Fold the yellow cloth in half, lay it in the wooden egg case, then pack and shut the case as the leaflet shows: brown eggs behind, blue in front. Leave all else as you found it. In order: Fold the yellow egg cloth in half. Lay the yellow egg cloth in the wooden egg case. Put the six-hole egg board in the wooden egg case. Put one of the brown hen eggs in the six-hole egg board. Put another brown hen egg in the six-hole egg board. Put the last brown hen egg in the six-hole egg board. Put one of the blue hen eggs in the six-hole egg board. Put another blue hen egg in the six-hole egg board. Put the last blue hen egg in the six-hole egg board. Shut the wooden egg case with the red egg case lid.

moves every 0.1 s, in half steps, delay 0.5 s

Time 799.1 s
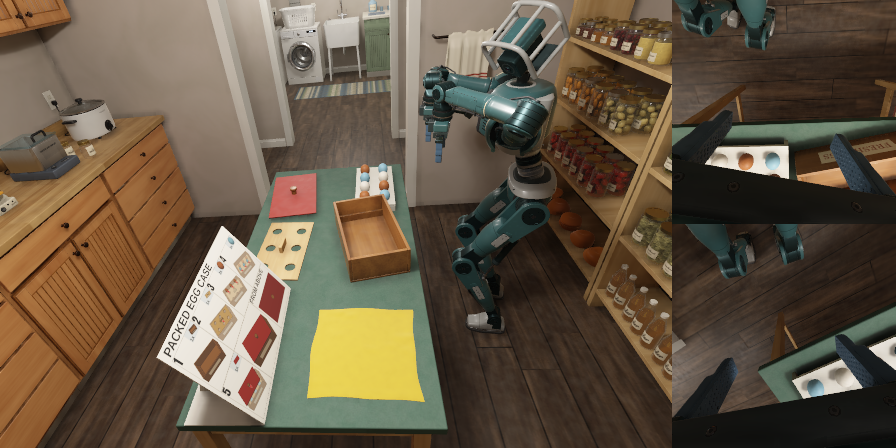C536 R583663615501600500469500405110e603625686 L578654552500600500469500405110e617603489

hold
E490498
E466492
E432485
E400477
E378472
E372471
E383474
E411480
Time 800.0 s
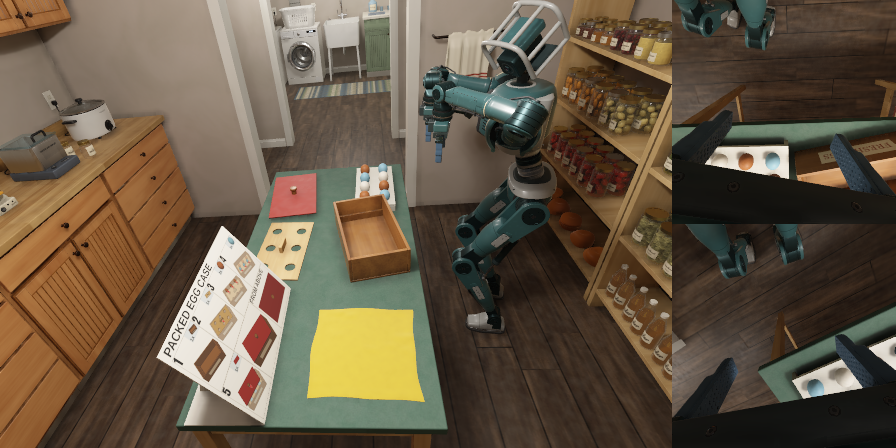C536 R583663615501600500469500405110e603625686 L578654552500600500469500405110e617603489

hold
hold
hold
hold
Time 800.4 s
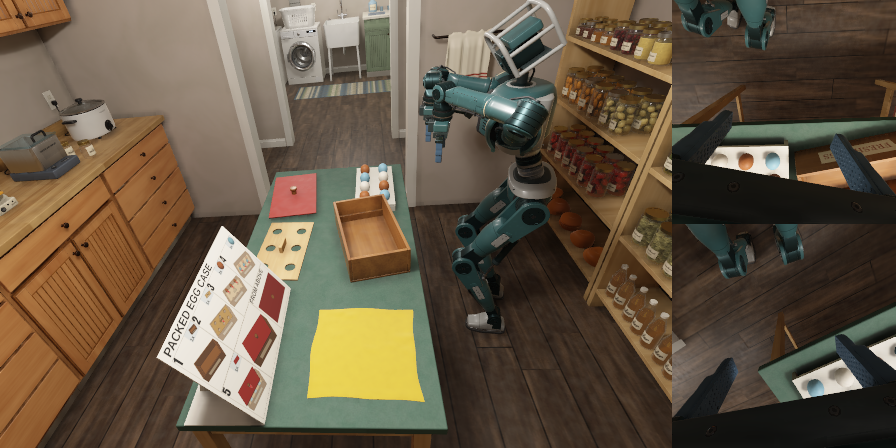C536 R583663615501600500469500405110e603625686 L578654552500600500469500405110e617603489

hold
hold
hold
hold
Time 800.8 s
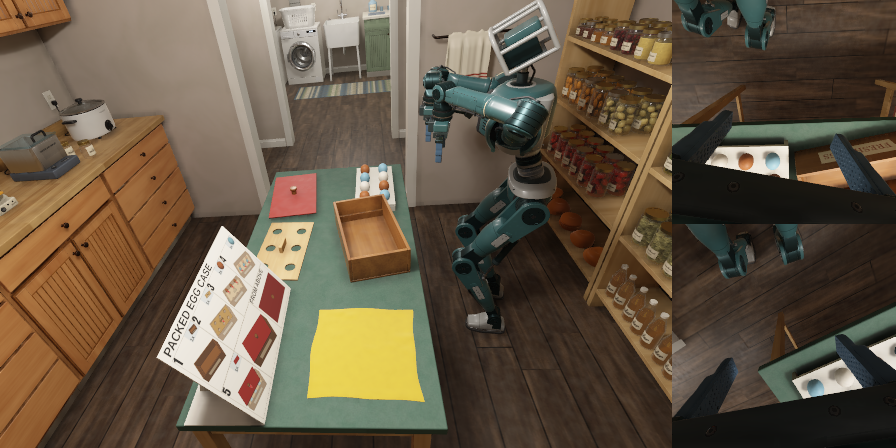C536 R583663615501600500469500405110e603625686 L578654552500600500469500405110e617603489

B501502501
B502504503
B504508506
B505511508
B506513509
B507515511
B509518513
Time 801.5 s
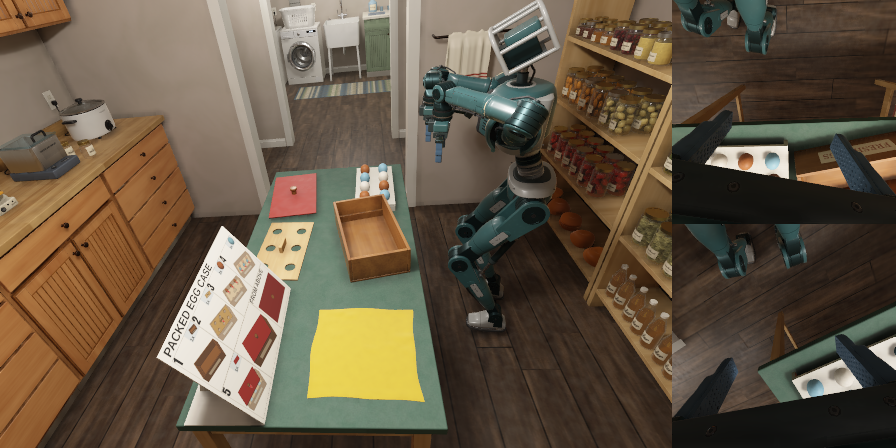C536 R583663615501600500469500405110e603625686 L578654552500600500469500405110e617603489

B510522515
B511524517
B512526519
B513528520
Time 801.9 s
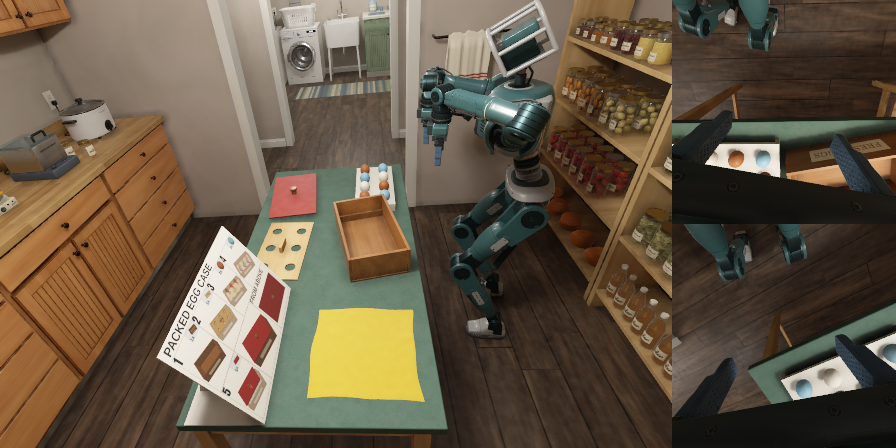C536 R579663609501600500471500404110e598625681 L575654546500600500472500404110e616603484

B513530521
B514533523
B515534524
B516535525
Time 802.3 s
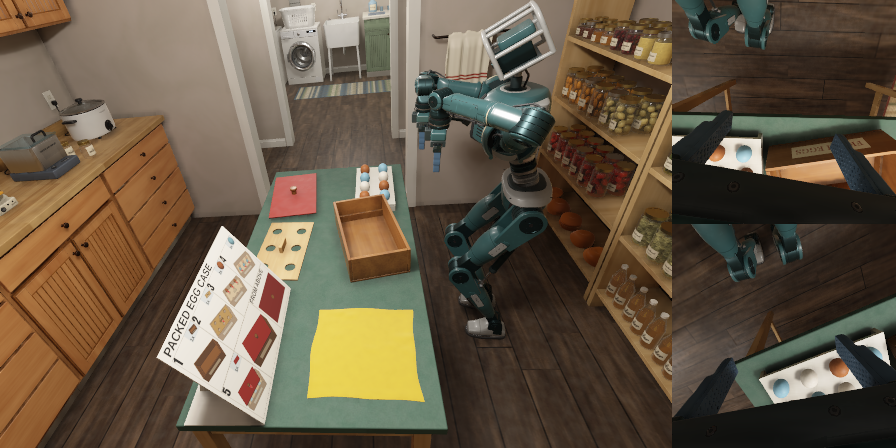C536 R572663597501600500476500403110e589625671 L571654534500600500476500403110e615603475

B517537526
B517539528
B517540529
B518540529
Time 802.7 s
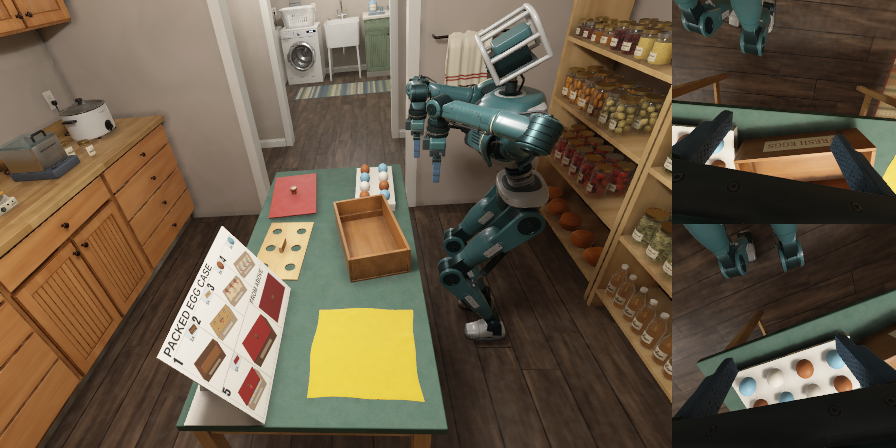C536 R563663580501600500482500402110e575625656 L566654517500600500482500402110e614603462

B518541528
B519542529
B519542530
B518541530
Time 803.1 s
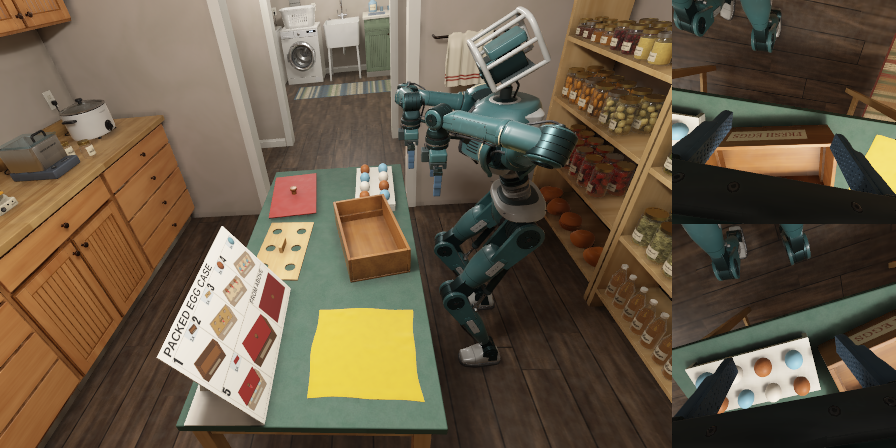C536 R553663559501600500490500401110e560625636 L562654497500600500490500400110e613603445

B518541529
B518541529
B518541529
B518540528
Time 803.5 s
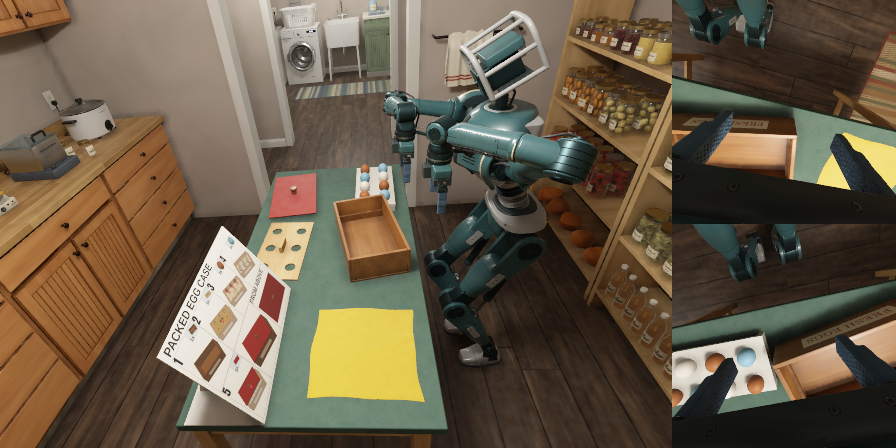C536 R545663535501600500498500400110e545625612 L559654474500600500499500400110e614603427

B518539528
B517537527
B516536526
B515535524
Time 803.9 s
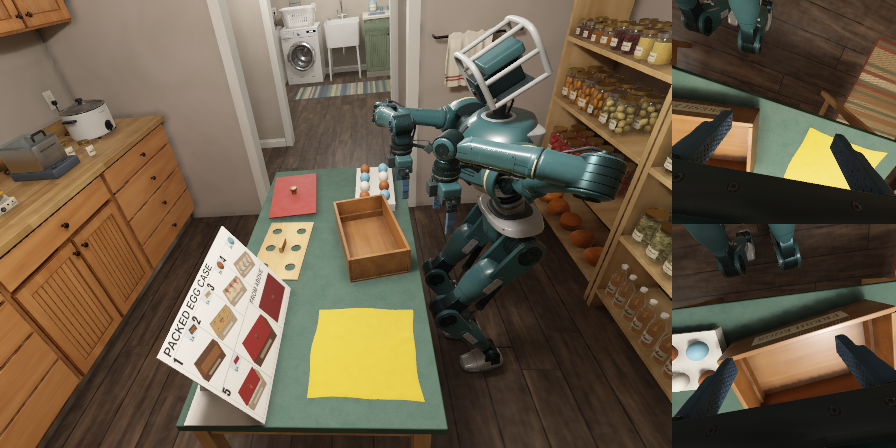C536 R539663514501600500506500400110e532625587 L558654453500600500506500400110e617603408

B515533523
B514531522
B513529521
B512528520
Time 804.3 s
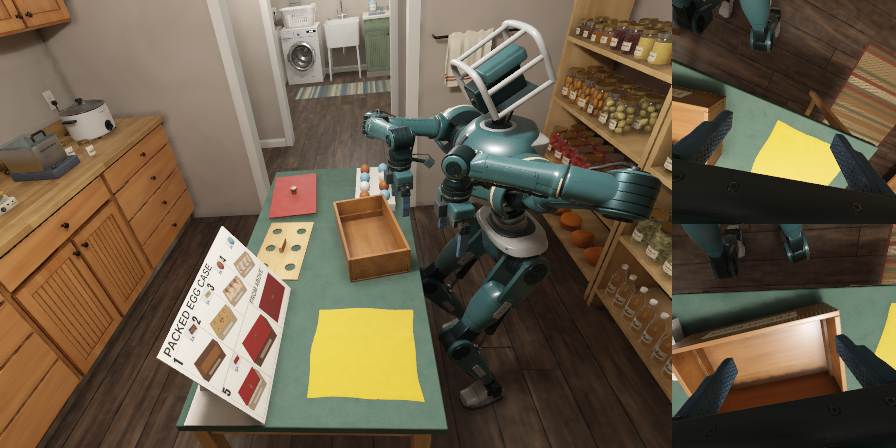C536 R534663487501600500515500401110e522625562 L558654429500600500515500401110e621603391

B511525518
B510522516
B509519514
B508517512
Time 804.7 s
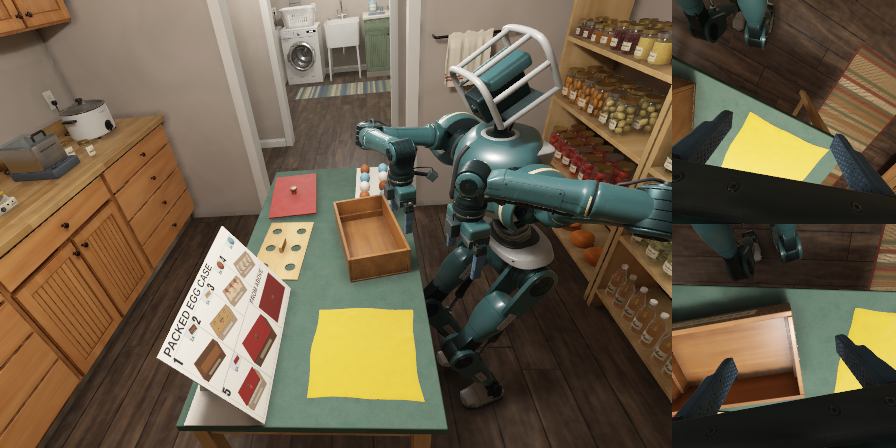C536 R533663469501600500521500402110e515625541 L560654412500600500521500402110e626603377

B507514510
B506512508
B504509506
B503506504
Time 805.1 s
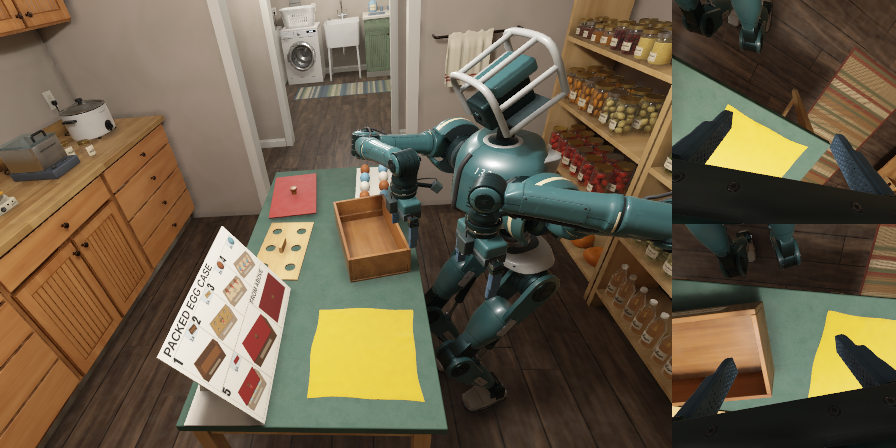C536 R532663453501600500526500403110e511625524 L563654398500600500526500404110e630603366

hold
hold
hold
hold
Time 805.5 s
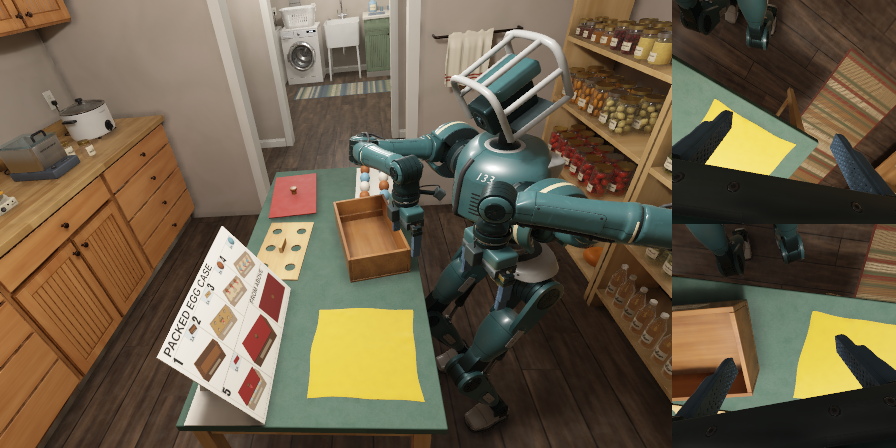C536 R532663444501600500529500404110e508625514 L564654390500600500529500404110e633603360

hold
R498502499500502500495 L501504498500500500495
R491510495500514500500e501490502 L502520486500498500500
R482520491500532500492e503480505 L505540468500494500492
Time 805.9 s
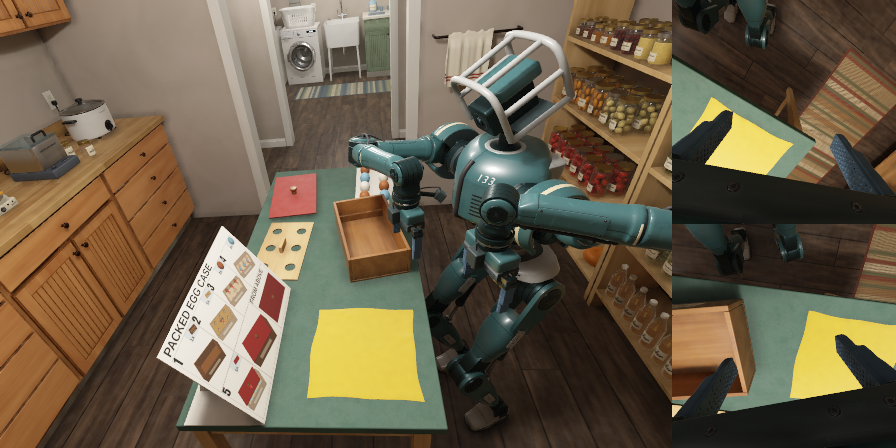C536 R532663442501600500530500405110e508625511 L565654388500600500530500405110e633603359

R471530485500550500500e501490502 L507562448500490500500
R464536481500560500492e501504498 L508576436500488500491e521592469
R460542480500566500500 L507584433500486500500e520580481
R460542480499570502491 L500586435500484500491e523540494
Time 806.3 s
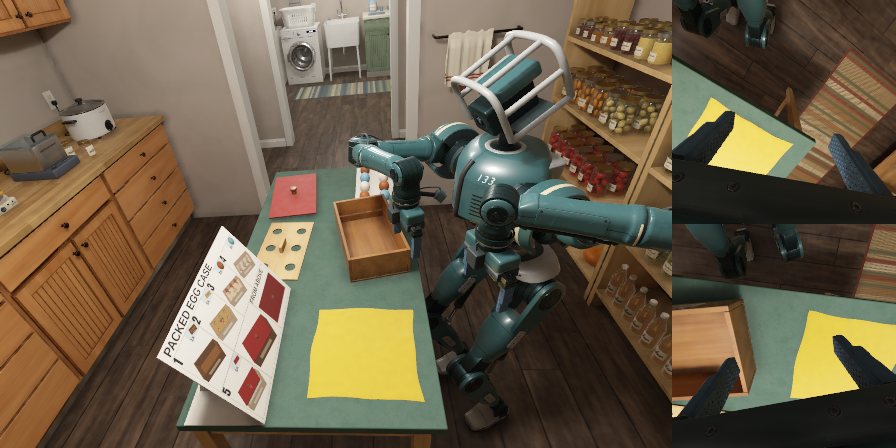C536 R532664442501600500528500404105e508625512 L565655388500600500530500405105e633603359

R458544480498572501500 L486582440498480501500e502526494
R460544480498570501491 L471574448498476499492
R467536484500556500500 L461556464500476500500
R475526486500544500500 L457540475499476502500e454636478
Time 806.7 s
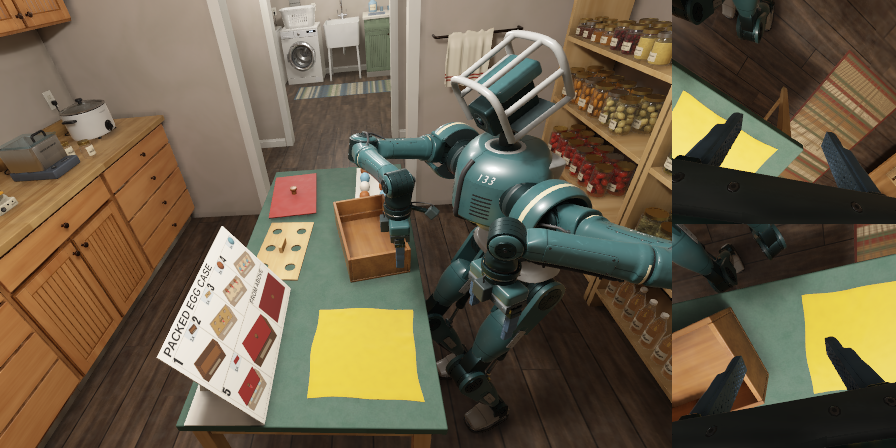C536 R527669439501600500497500400088e508624512 L566666378500600500536500407089e636617353

R478522490500536500500 L457530483498476501500e447654489
R478524490500536500495 L449528488500472500494
R474526488499542502500 L424524495500466500500e409602507
R472526488499546502495 L403522503500460500495e391568510
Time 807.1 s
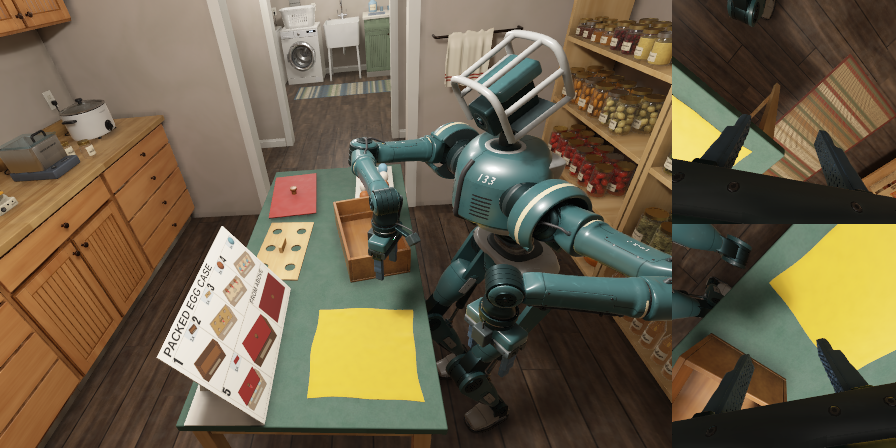C536 R518678435500600500449500414071e508627510 L563683366500600500548500412072e636626351

R474528488500544500500 L391516510500458500500e387534511
R477526487498542499495 L390514514500456500495e392510513
R477526487500540500500 L390512514500456500500e400494515
R474524488500540500495 L390512512500458500495e405482518
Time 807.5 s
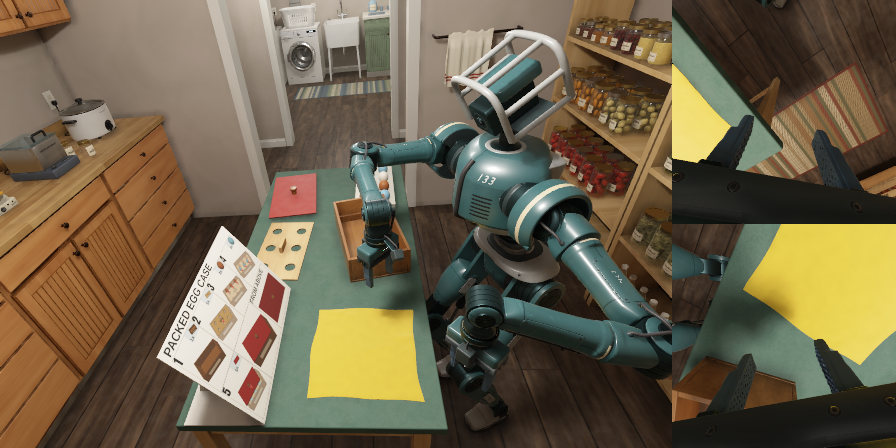C536 R512684432501600500423501436066e508629508 L552691362500600501566501424066e625654348

R476526489499542502500 L391514510499458502500e405480525
R476528489499540502495 L393516511499458502495e409488534
R476532489500540500500 L395522511501458502500e408500546
R478538490500536500500 L406530508501462502500
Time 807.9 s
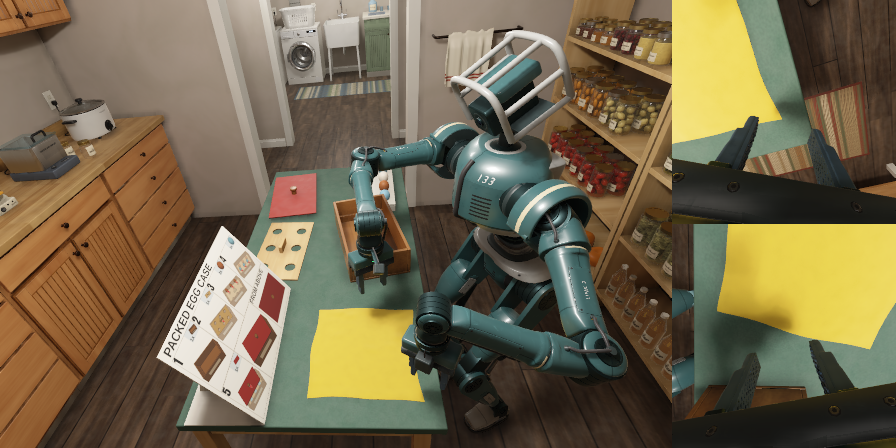C536 R507690429500600500407500464056e509632505 L529695364501600500585499448056e602664351

R487544494500524500500 L438540505501476502500
R495540496499510502500 L470540502499488502500
R498524499 L492526500
hold
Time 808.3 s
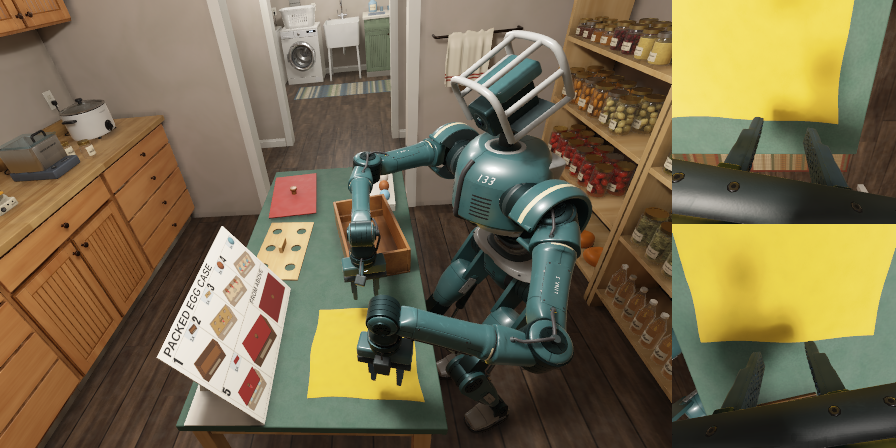C536 R502696427500600500400500493046e510635502 L506697367501600500597499476046e581661356

R500500500 L501502498502498501500
L501500498
L500500500500500500500
R504506501500502500500 L501504502
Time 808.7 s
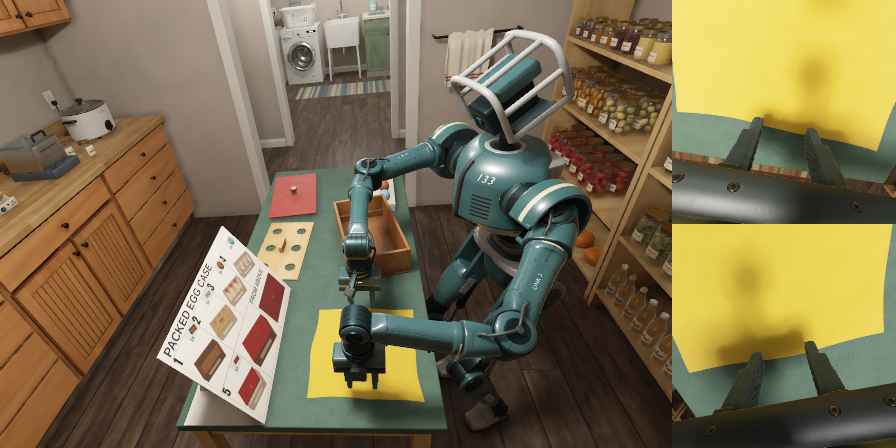C536 R499704425500600501400500508046e511640499 L495704368500600499600500491046e569662364

R512524508 L509518507500502500500
R518540511499504498500 L512532508500504500500
R512542508 L509538505
R503534503 L504532501
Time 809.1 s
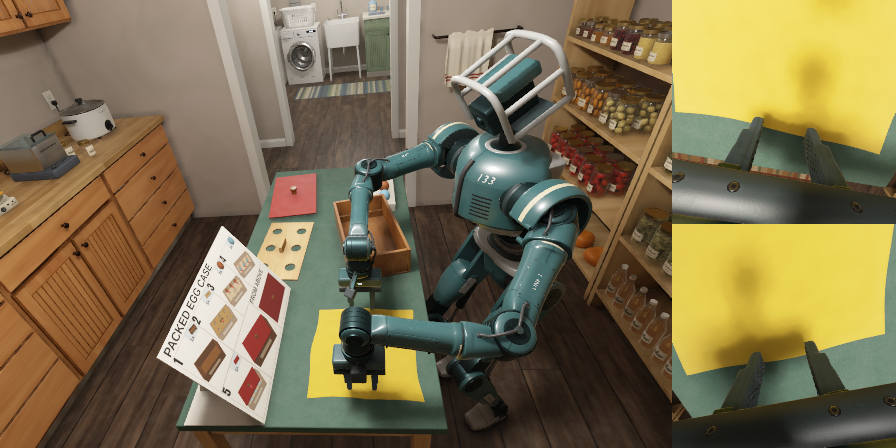C536 R499704425499600500400499508046e511640499 L495704368500600500600500492046e569662364

R500518500 L500518500
R501508498500500500497 L500510500500500500497
R501508498502500501496 L500510500500500500496
hold
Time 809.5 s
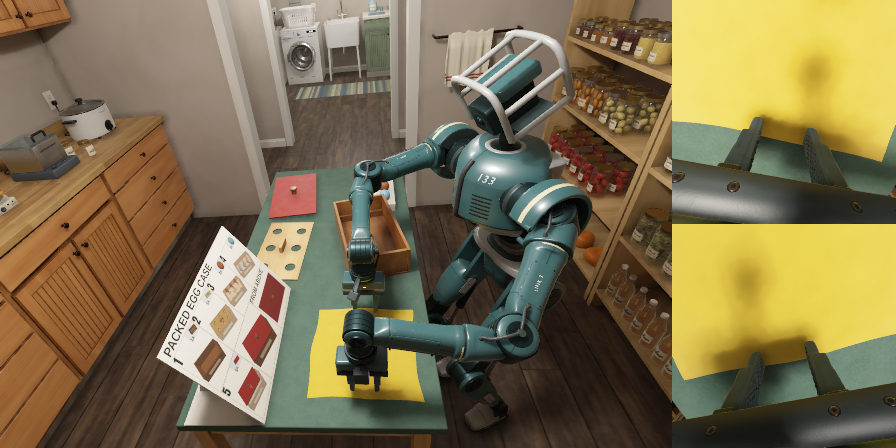C536 R502710427500600500400500510046e510642501 L496709369500600500600500490046e571664364

hold
hold
L498508499
R496506499499500502490 L498506499502500501490
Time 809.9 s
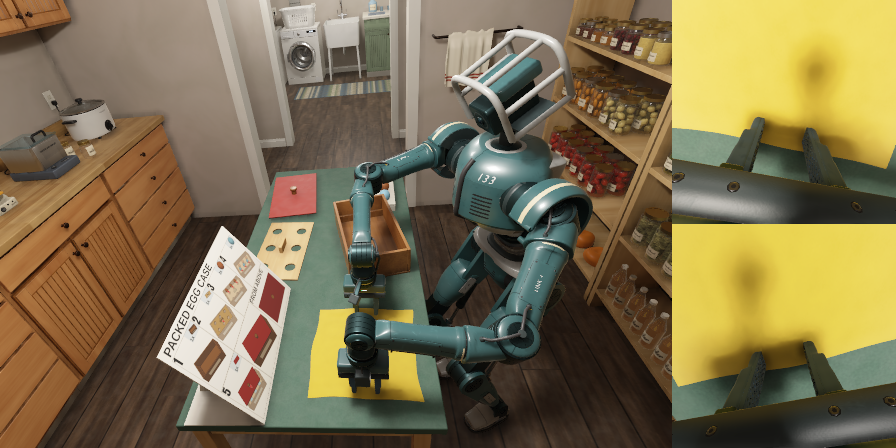C536 R502712427501600500401501510042e510644501 L497711369500600499599500490043e571665364

R496504499499500502490 L498504499502500501490
R496502501500500500490 L498502499502500501490
R496502501500500500490 L498502499500500500490
R496502501500500500490 L498502499500500500490
R498502499499500502490 L498502499500500500490
R498502499499500502491 L498502499502500501493
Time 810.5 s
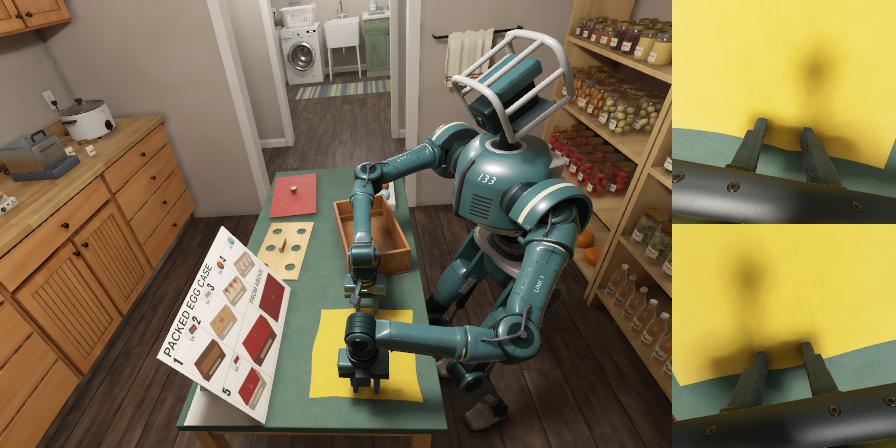C536 R503712427500600500400500510033e511644500 L497711369500600499599500490034e572665364

R500502500500500500493 L498502499500500500493
hold
R498500499500500500495 L498500499500500500495
R498496499 L498496499
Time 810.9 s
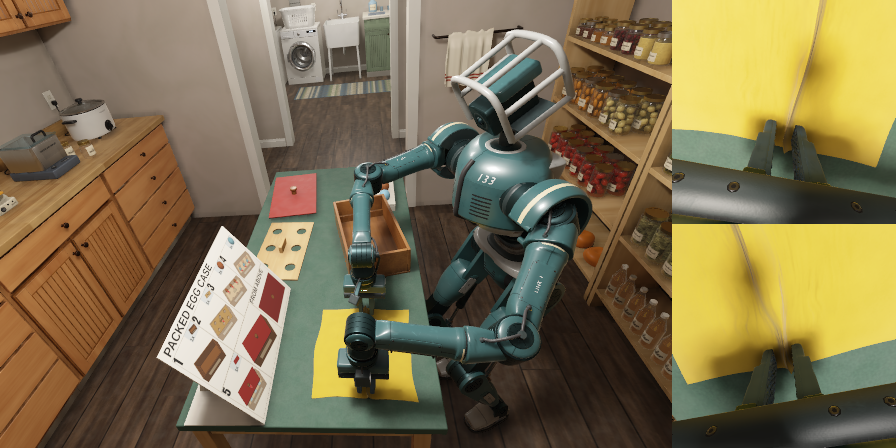C536 R502712427501600500400501510019e510644501 L497711369500600499599500490019e572665364

R496474501 L494474500
R493446502 L491446502
R489416501 L487416502
R483398501 L483400501
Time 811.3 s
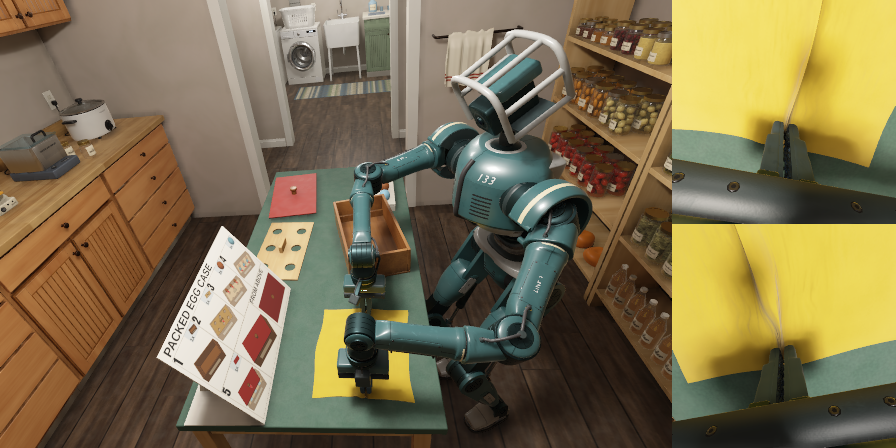C536 R502712427500600500400500510003e510644501 L497711369500600500599500490004e571665364

R477390502 L476392504e466436509
R474394503 L472394504e467428513
R476406504 L474406503e473424513
R487426501 L487428501e488432505
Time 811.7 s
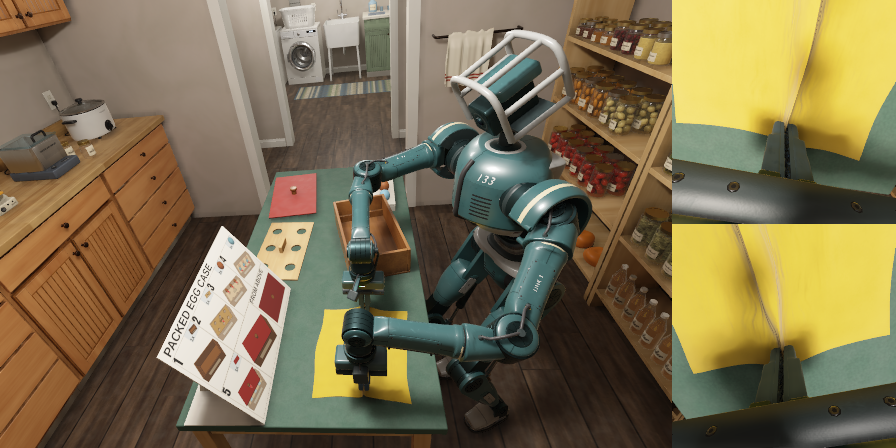C536 R501707427500600500400500510002e510641501 L496706369500600500600500490002e570663364

R522478496 L520476497e525464478
R556528493 L554526493e557502454
R571556491 L573554492e576530447
R573558492 L575558492
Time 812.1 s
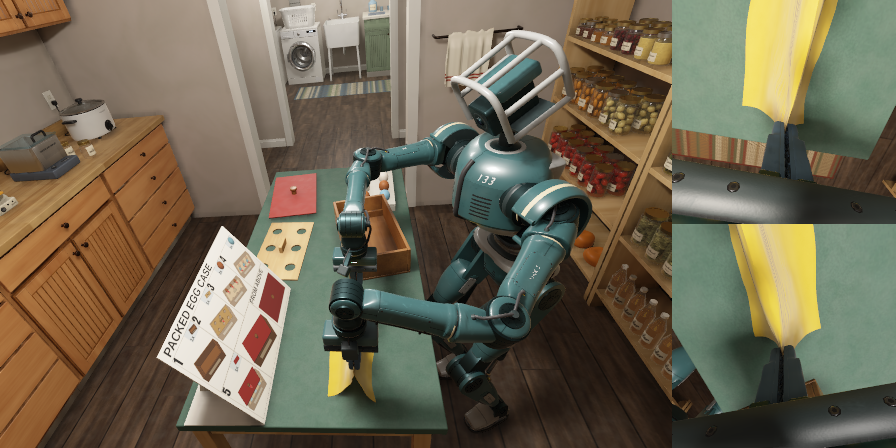C536 R497688427500600500400500510002e511630502 L492687369500600500600500490002e564650366

R571560493 L571556493
R569564493 L569560493
R565566492 L566564494
R560566492 L562568495500500500500
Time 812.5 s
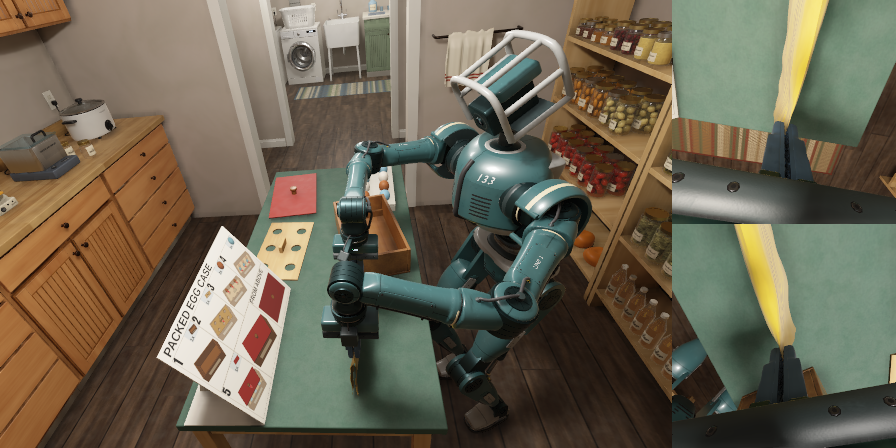C536 R501679427500600500400500510002e511627502 L495677369500600499600500490002e567642362

R552564494 L554564495
R545560494 L545558494
R534552497 L532550497
R523538498500500500516 L523538498500500500516
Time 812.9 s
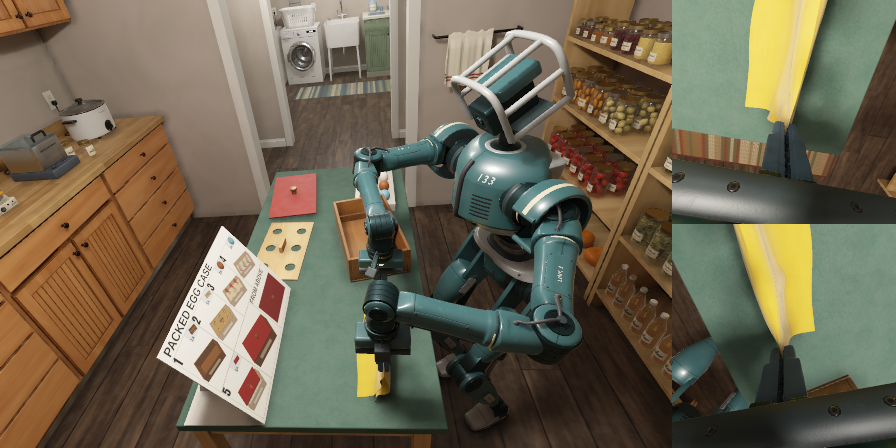C536 R515692426500600500400500510002e511632501 L510690368500600500600500490002e583649353

R515520498 L515520498
R511508497500500500528 L513506498500500500528
R511502499 L511500499
R510498501 L511498499
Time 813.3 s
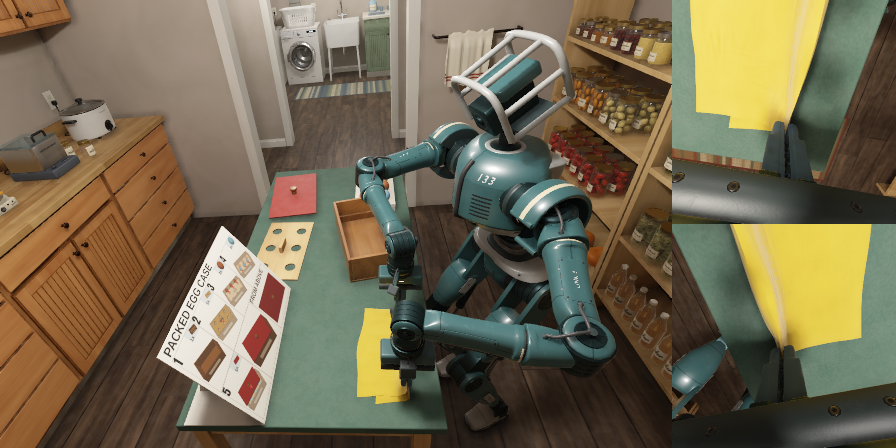C536 R527705424500600500400500510002e512638497 L521704366500600500600500490002e595653350

R506484500 L506486500
R502470499 L502472499
R500466500 L500466500
R500470500 L500470500
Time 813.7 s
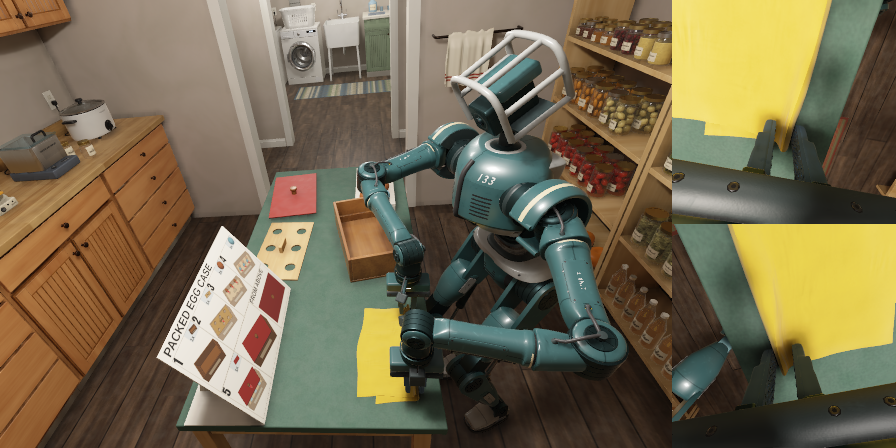C536 R531710424500600500400500510024e513641496 L525709366500600500600500490024e599654349

R500482500 L500482500
hold
hold
hold
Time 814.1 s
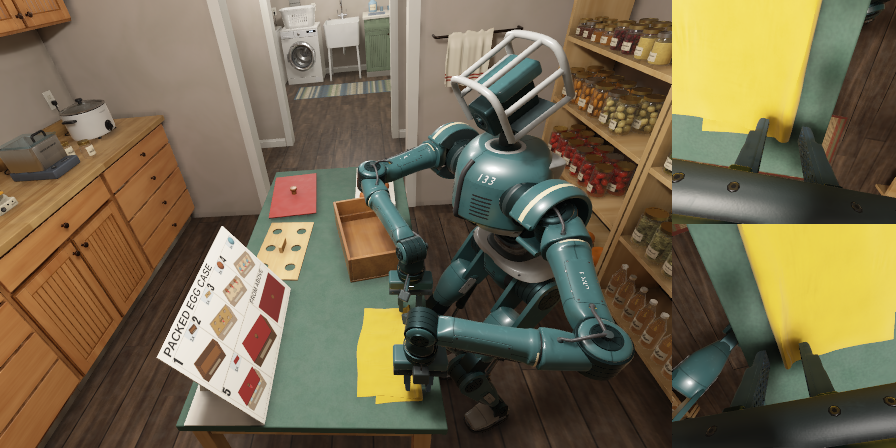C536 R532707424500600500400500510034e513640496 L527706366500600500600500490034e600653348

R482502503 L478502504
R463504506500500500497 L452504507500500500497
R443506511 L426506512
R432508512 L413510512500500500496
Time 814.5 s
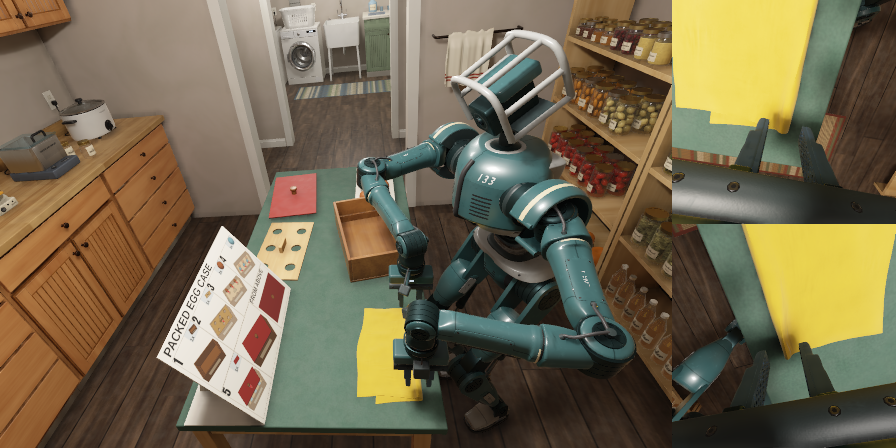C536 R532703424500600500400500510034e513637496 L527702366500600500600500490034e600652348

R438520511 L421520513
R452532507 L439532509500500500500
R474538505 L465538505
R489534501 L490536499
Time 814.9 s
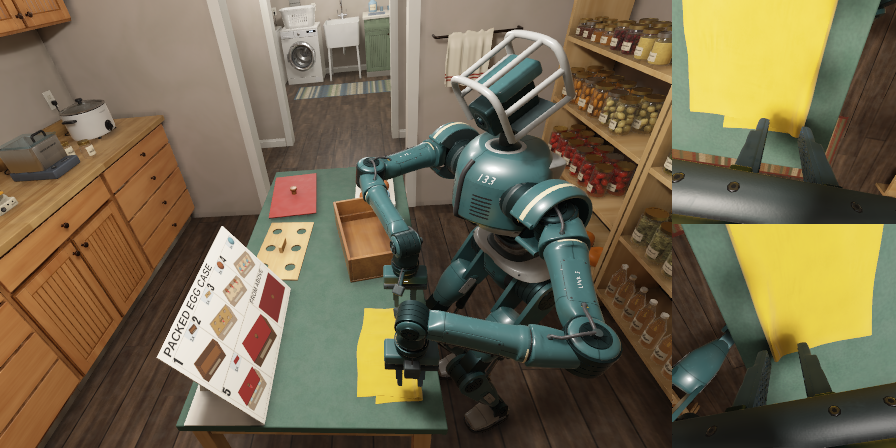C536 R529703424500600500400500510031e512638497 L522702367500600500600500490034e596653349

R501520498 L512520495
R502506494 L527508493
R502502494500500500497 L534500491
R502502492 L536500492
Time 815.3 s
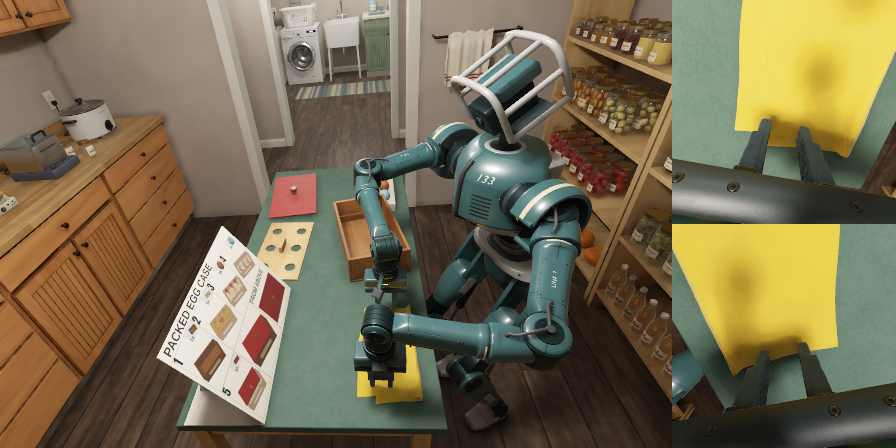C536 R517708426500600500400500510031e510640500 L506706369500600500600500490030e580656356

R502502494 L534500491
R502498494 L529496492
R504478495 L519476493
R513456498498500499504 L518454497500500500503
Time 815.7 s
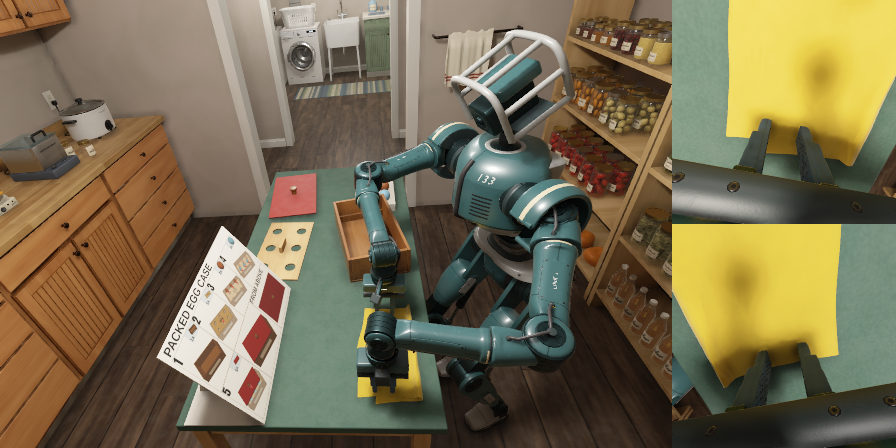C536 R515712426500600500400500510031e511643500 L508711368500600500600500490030e582657355

R547454497 L544452498
R576468495 L578468497
R581484494 L581484494
R561494497 L561494497
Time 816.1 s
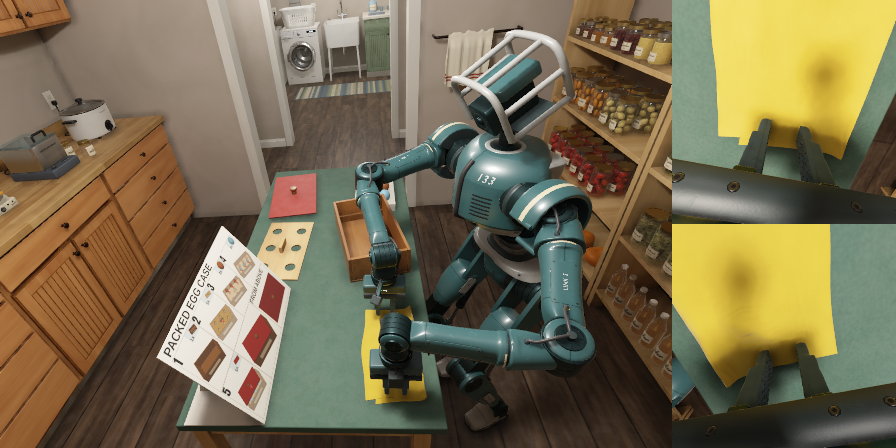C536 R516712425500600500400500510028e511643499 L515710367500600500600500490030e588656352

R532500499 L531500501
R511500499
hold
L500500500
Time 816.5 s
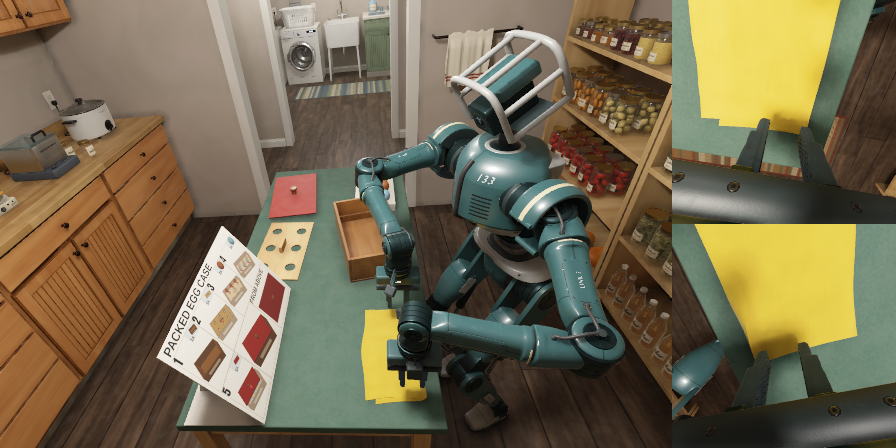C536 R527703424500600499400500510032e512638498 L526702366499600500600501490033e597653349

R498500501 L498500499
R485502502 L480502503
R470504504 L458504509
R450506506 L433506514e433508514
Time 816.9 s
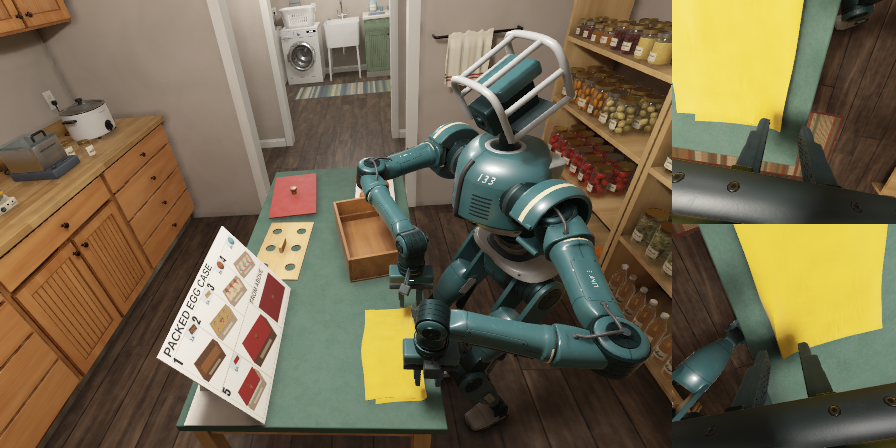C536 R533703424500600500400500510032e513638496 L532702366500600500600500490033e605651347

R441510508500500500497 L421510515498500499497
R446522507 L428522512
R462532503 L449534510
R481536501 L474538505
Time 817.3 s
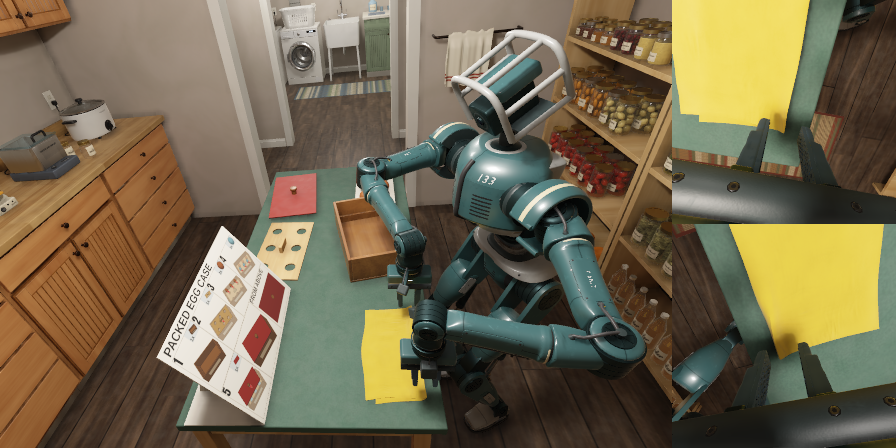C536 R531703424500600500400500510032e512638497 L529702366500600501600500490033e604651348

R494532500 L491534502
R500520500 L500522500
L502506499
R500502500 L513500498
